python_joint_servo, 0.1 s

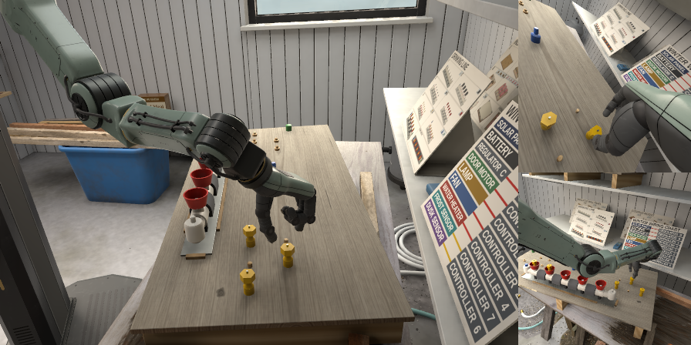R joints 53 42 51 35 -80 -71, 580 -458 807, 0 1 -100, 96 27 0, 27, tips 19 24 148, 20 89 150, 8 52 89, -14 48 80. Torso joints 620. Base. Camera 396 -1098 1264, 19 88 -44, 97 -24 -7
arm.servo_j([0.923, 0.728, 0.895, 0.608, -1.399, -1.233])
arm.gripper.move(0.027)
arm.move_thumb(0.019, 0.024, 0.148)
arm.move_index(0.020, 0.089, 0.150)
arm.move_middle(0.008, 0.052, 0.089)
arm.move_ring(-0.014, 0.048, 0.080)
torso.move(0.620)
base.move(0.000, 0.000, 0.000)

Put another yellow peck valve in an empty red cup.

arm.servo_j([0.924, 0.739, 0.864, 0.607, -1.373, -1.249])
arm.move_index(0.019, 0.089, 0.150)
arm.move_middle(0.008, 0.052, 0.090)
arm.move_ring(-0.014, 0.048, 0.079)
